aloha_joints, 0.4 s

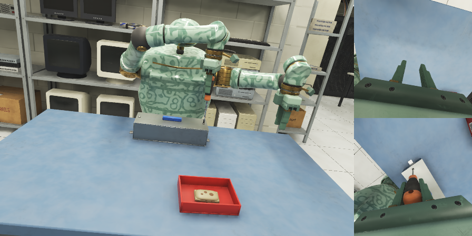R joints 137 -10 -87 71 -100 119 -25, 419 126 227, 1 1 -100, 93 -36 0, 31. L joints 117 64 -82 92 151 -140 -7, 520 399 150, -1 0 -100, 100 -1 -1, 36. Torso joints 205. Base. Camera 1376 -26 463, -93 4 -36, 0 99 12
[2.045, 1.109, -1.434, 1.599, 2.636, -2.450, -0.118, 0.32, 2.387, -0.181, -1.512, 1.239, -1.743, 2.078, -0.436, 0.29, 0.205, 0.000, 0.000, 0.000]

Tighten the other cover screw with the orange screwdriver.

[2.048, 1.110, -1.435, 1.600, 2.638, -2.451, -0.115, 0.32, 2.351, -0.187, -1.468, 1.239, -1.821, 2.134, 0.463, 0.00, 0.205, 0.000, 0.000, 0.000]
